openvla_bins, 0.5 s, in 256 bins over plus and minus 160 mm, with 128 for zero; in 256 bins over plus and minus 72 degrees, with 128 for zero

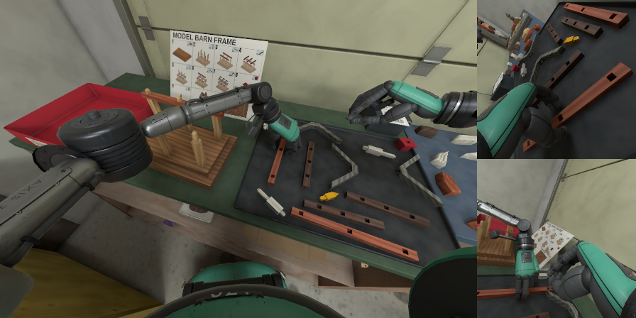R 284 -106 394, -59 28 75, -46 -89 -3, 0, tips 15 37 122, 24 49 125, 5 48 124, -10 43 56, -22 42 51. L 151 -38 558, 6 46 89, -93 -29 21, 36, tips 15 -21 125, 24 -73 125, 6 -73 126, -10 -40 66, -21 -39 60. Base. Camera 441, 1 -62 -78

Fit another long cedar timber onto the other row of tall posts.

128 128 128 128 128 128 0 131 146 121 125 119 124 128 119 123 129 128 128 128 128 128 128 130 131 128 128 128 97 128 128 128 128 128 128 128 128 128 128 128 128 128 128 128 128 128 128
